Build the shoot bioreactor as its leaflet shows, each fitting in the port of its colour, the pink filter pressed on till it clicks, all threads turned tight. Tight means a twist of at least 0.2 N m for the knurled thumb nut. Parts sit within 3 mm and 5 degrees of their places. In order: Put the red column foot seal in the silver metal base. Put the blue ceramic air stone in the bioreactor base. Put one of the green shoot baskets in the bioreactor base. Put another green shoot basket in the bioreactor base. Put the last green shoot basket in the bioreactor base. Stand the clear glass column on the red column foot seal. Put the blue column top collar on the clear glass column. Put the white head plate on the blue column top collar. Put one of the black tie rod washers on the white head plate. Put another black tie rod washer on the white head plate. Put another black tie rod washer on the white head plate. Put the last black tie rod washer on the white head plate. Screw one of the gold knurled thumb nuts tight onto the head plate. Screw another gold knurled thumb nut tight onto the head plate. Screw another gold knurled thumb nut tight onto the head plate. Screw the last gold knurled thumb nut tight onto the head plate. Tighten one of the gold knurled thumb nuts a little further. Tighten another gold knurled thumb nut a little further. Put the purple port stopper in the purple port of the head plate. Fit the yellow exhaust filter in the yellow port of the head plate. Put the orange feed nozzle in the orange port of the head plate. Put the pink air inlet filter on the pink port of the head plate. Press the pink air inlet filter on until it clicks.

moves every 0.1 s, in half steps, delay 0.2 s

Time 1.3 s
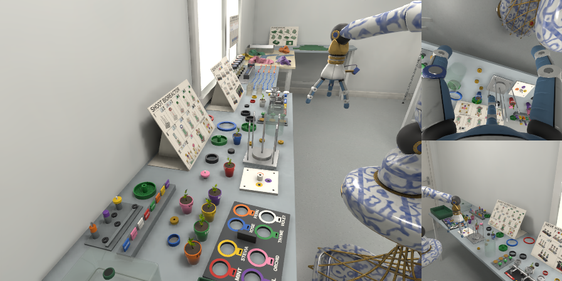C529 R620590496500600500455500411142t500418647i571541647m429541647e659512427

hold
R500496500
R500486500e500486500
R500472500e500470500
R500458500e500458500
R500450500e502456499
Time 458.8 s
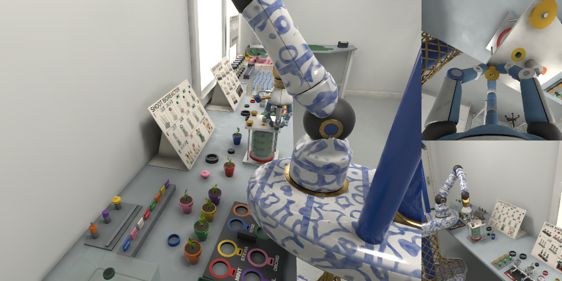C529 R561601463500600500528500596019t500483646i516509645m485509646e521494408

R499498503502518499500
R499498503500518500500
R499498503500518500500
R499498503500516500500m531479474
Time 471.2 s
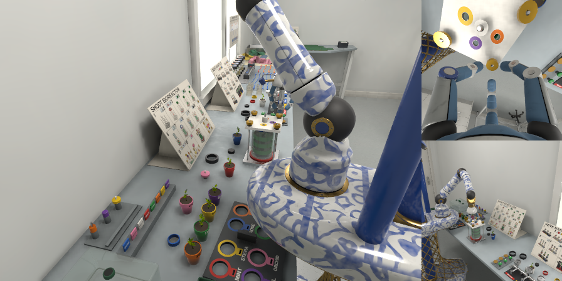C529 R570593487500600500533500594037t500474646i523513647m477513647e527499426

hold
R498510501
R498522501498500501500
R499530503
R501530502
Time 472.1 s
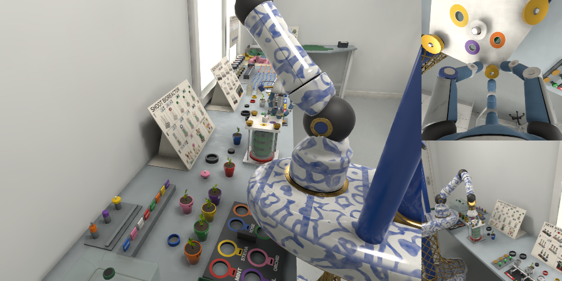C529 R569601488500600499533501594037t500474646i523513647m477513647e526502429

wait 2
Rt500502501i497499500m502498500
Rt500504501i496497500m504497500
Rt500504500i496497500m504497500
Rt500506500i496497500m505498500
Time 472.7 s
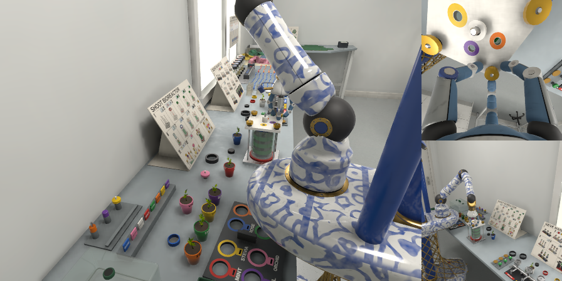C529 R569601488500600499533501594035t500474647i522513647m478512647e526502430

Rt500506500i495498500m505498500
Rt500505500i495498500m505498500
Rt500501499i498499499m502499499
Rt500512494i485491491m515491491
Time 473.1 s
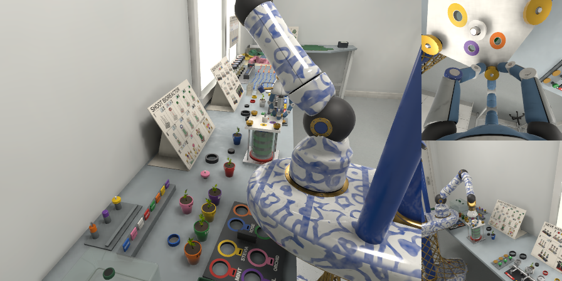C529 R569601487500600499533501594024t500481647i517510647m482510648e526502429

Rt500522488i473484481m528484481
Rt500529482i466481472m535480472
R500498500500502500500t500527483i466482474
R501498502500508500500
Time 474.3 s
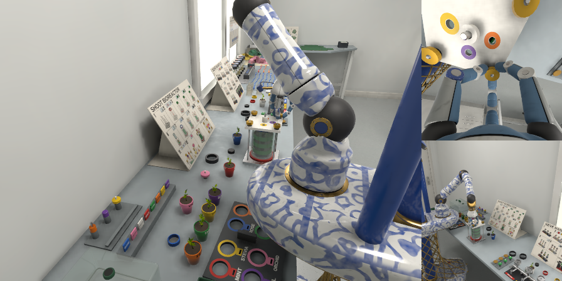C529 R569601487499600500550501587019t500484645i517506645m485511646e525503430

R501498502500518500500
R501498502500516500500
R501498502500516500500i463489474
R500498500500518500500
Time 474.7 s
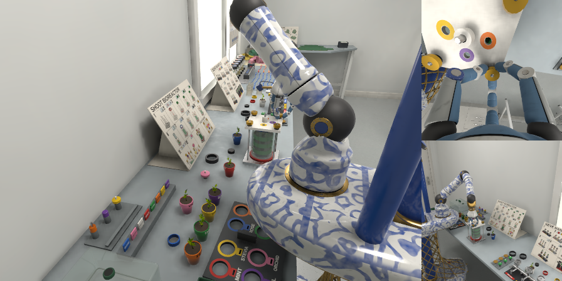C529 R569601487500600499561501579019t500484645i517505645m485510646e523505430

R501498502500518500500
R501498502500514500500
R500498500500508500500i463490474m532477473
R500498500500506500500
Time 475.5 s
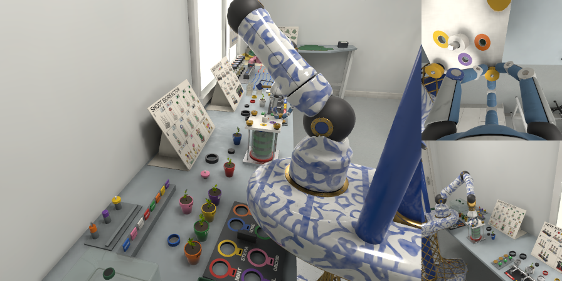C529 R569601488500600499572501570019t500484645i516507645m483509646e522506431

R502498499500506500500
R502498499500506500500
R502498499500508500500
R502498499500508500500
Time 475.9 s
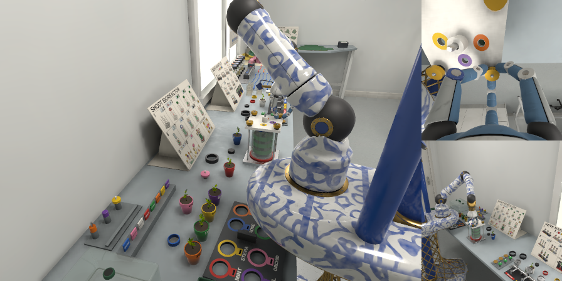C529 R569601488500600500575500567019t500484645i516507645m483509646e521506431

R502498499500506500500
R502498499500506500500
R502498499500506500500
R502498499500506500500
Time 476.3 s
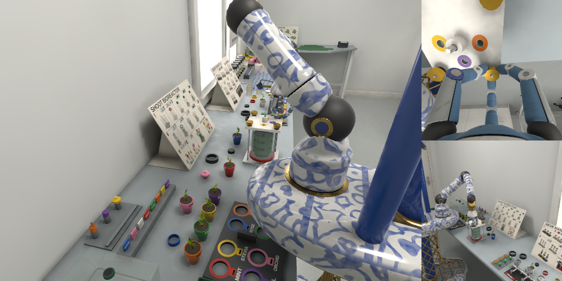C529 R569601488500600500577500563019t500483645i514511645m484509646e521506431

R502498499500506500500
R502498499500506500500
R500498500500508500500
R502498499500508500500i466484475m533479473
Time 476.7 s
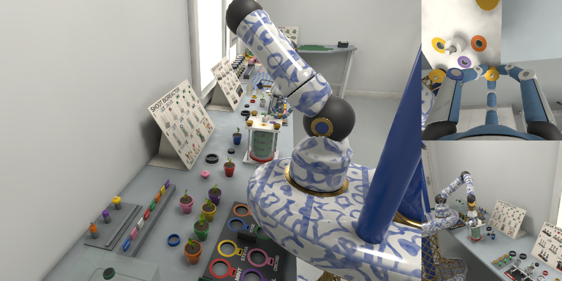C529 R569601488500600500580500560019t500483645i514511645m484509646e521507431

R502498499500506500500
R502498499500506500500
R500498500500506500500
R500498500500506500500
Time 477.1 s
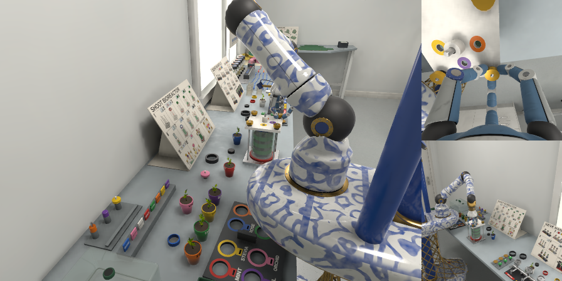C529 R569601488500600500582500557019t500483645i514511646m484510646e520507431

R500498500500508500500i466483474
R502498499500512500500
R502498499500516500500e492510502
R500498500500516500500
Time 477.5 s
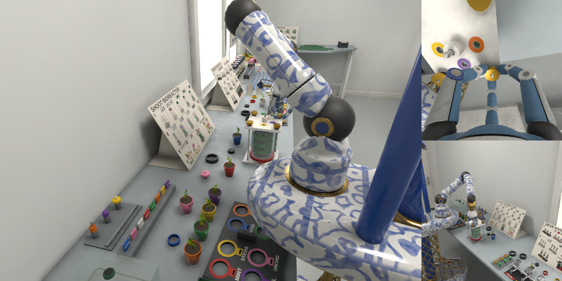C529 R569601488500600500585500552019t500483645i515510646m484510646e520508431

R500498500500516500500
R500498500500518500500
R500498500500518500500
R500498500500514500500
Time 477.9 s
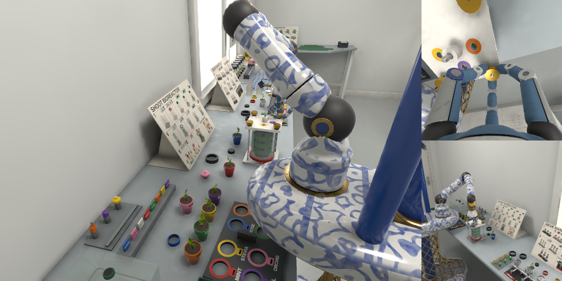C529 R569601488500600500591500542019t500483645i515510646m485510646e518509431

R500498500500510500500
R500498500500506500500
R500500500500500500500
hold
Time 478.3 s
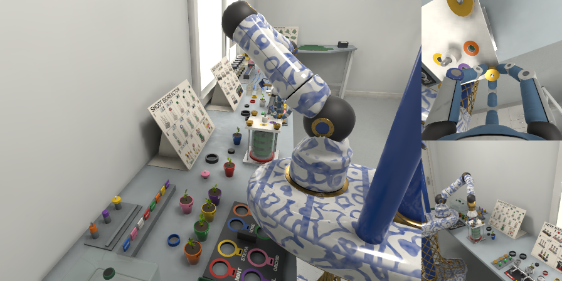C529 R569601488500600500593500536019t500483645i515510646m485511646e518510431

hold
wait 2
R500498500500504500500
R502498499500508500500
R502498499500510500500
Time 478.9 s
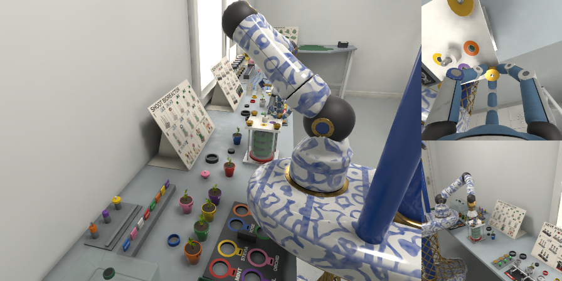C529 R569601488500600500593500537019t500483645i515510646m485511646e518510431

R502498499500510500500
R502498499500508500500m531476473
R502498499500508500500
R502498499500510500500
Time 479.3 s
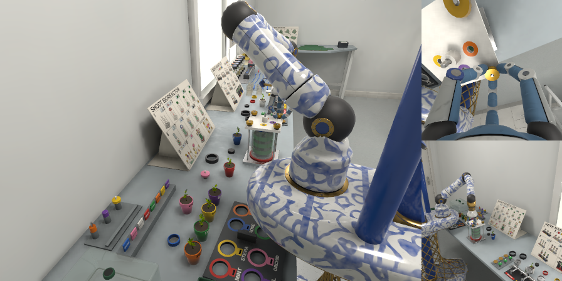C529 R569601487500600500595500531019t500483645i516509646m486511646e518510431

R502498499500510500500
R502498499500510500500
R500498500500510500500
R500498500500510500500i464486473m529476473
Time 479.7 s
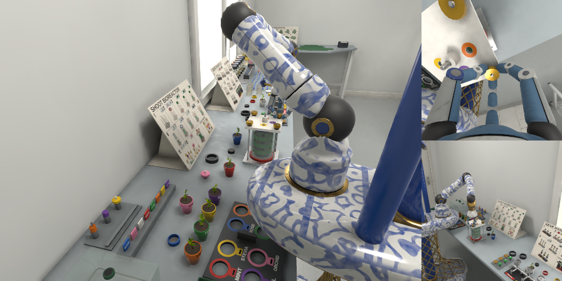C529 R569601487500600500597500526019t500483645i516509646m486511646e517510431

R500498500500510500500
R502498499500510500500
R502498499500510500500
R500498500500510500500
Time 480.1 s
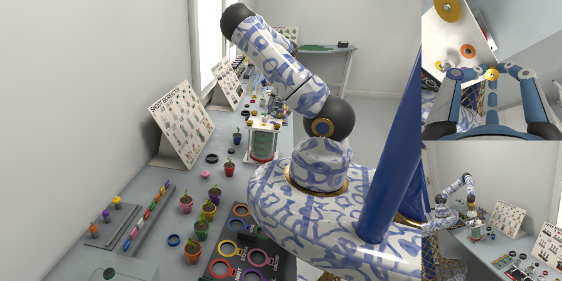C529 R569601487500600500598500520019t500483646i516508646m486511646e517511431

R500498500500510500500m529475473
hold
R502498499498504501500
R502498499498504501500
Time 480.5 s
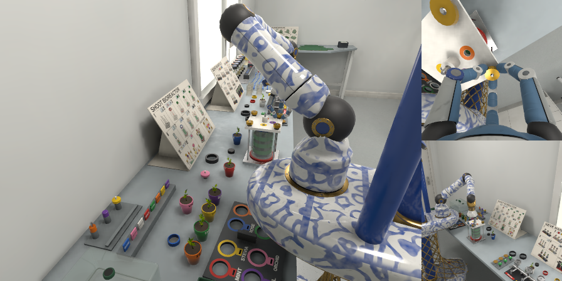C529 R569601487500600501599500514019t500483646i516508646m486510646e517511431

R500498500500504500500
R500498500500506500500m528474473
hold
R502498499499504498500
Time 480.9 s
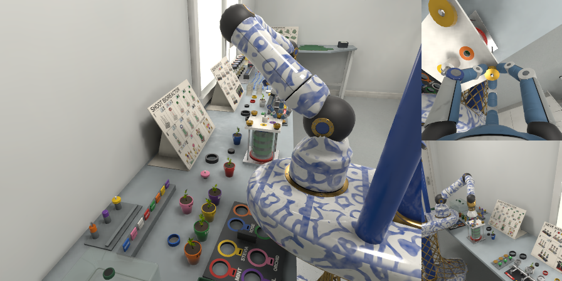C529 R569601487500600500599500513019t500483646i516508646m486510646e517512432

R502498499499504498500
R500498500500504500500
R500498500500504500500
R500498500500504500500
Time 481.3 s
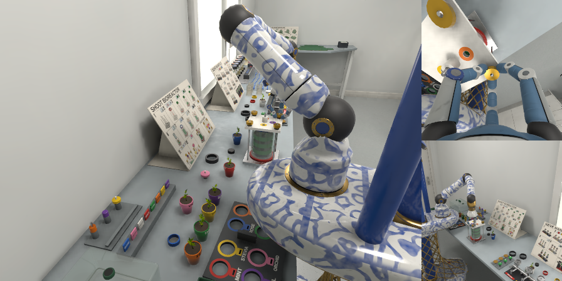C529 R569601488500600500599500511019t500483646i516508646m485510646e516512432

R500498500500506500500
hold
R502498499500504500500
R502498499500504500500
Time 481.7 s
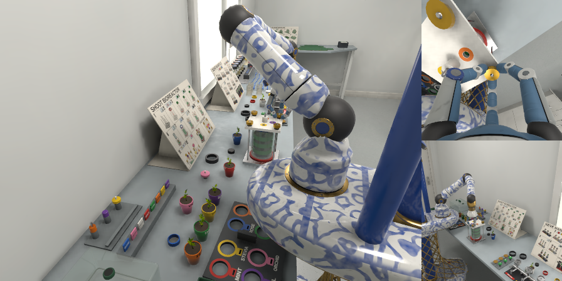C529 R569601488500600500600500508019t500483646i516508646m485510646e516512432

hold
R500498500500506500500i463487473m528474474
hold
hold
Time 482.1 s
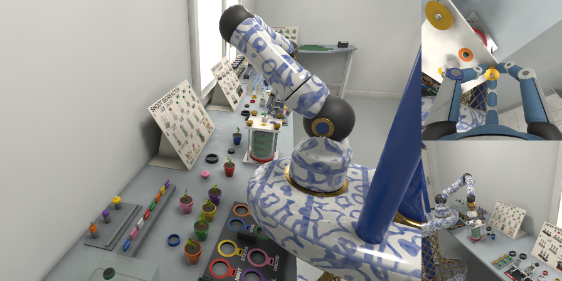C529 R569601488500600500600500507019t500483646i516508646m485510645e516512432

R500498500500504500500
R502498499500506500500e494508501
hold
R500498500500504500500
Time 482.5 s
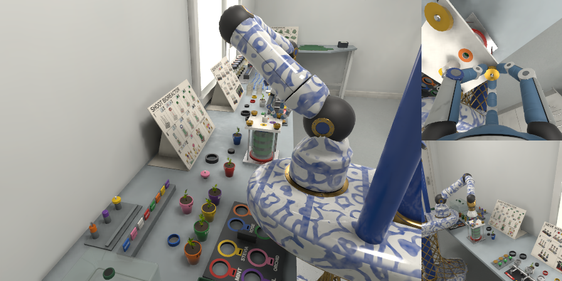C529 R569601488500600500600500505019t500483646i516509646m485510646e516513432

R500498500500504500500
R500498500500506500500
Rm528473474
R502498499500504500500
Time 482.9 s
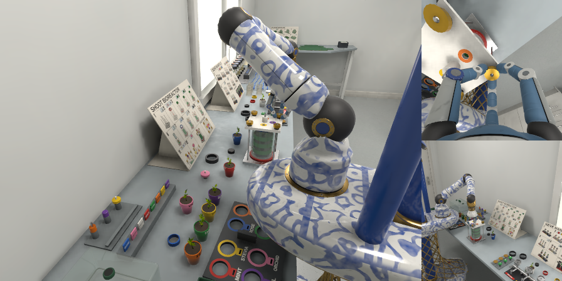C529 R569601488500600500600500503019t500483646i516509646m485509646e515513432

R500498500500504500500
R500498500500506500500
R500500500500500500500
hold
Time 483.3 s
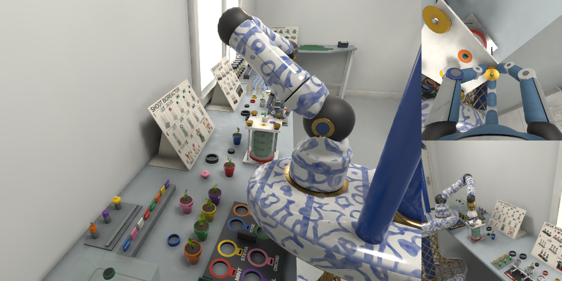C529 R569601488500600500600500501019t500483646i515509646m485509646e515513432

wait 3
Rt501519490i474488483m523481483
Rt500506497i491497496m507494496
Rt500499500i500501500m499500500
Rt500499500i500501500m499500500
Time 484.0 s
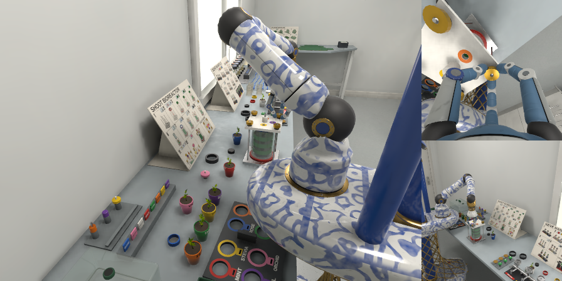C529 R569601488500600500600500502019t500483646i515509646m485509646e515513432

R500500500t500499500i500502500m498500500
Rt500498500i501502500m498500500
Rt500495500i504503500m495502500
Rt500494500i505503500m495502500
Rm496502500
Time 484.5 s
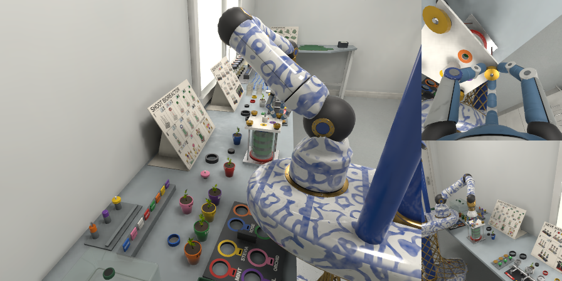C529 R569601488500600500600500501026t500479646i518511646m482511646e515513432

hold
hold
hold
R500468500
